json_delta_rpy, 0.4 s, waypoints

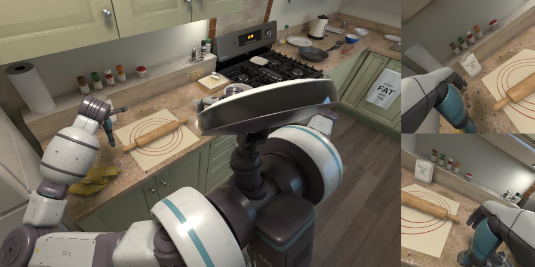R 603 -285 1048, 14 10 -98, 99 -8 13, 75, tips 22 10 153, 30 106 155, 6 105 155. L 715 201 1101, 0 0 -100, -100 0 0, 119, tips 21 14 152, 30 -130 154, 6 -130 154. Base. Camera -66 287 1796, 55 -45 -71, -60 -80 4

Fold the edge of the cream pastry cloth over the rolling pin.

{"right": {"position": {"x": 5.4, "y": 34.8, "z": -7.0}, "rotation": {"roll": -0.4, "pitch": 3.0, "yaw": 1.9}, "thumb": {"thumb_x": 0.2, "thumb_y": -0.6, "thumb_z": -0.1}, "middle": {"middle_x": 0.0, "middle_y": 0.2, "middle_z": 0.0}}, "left": {"position": {"x": -0.1, "y": 0.1, "z": -0.8}, "rotation": {"roll": -0.1, "pitch": 0.0, "yaw": 0.0}, "index": {"index_x": 0.0, "index_y": 0.1, "index_z": 0.0}, "middle": {"middle_x": 0.0, "middle_y": 0.1, "middle_z": 0.0}}, "base": {"forward": 0.0, "left": -0.1, "turn_left": 0.0}}
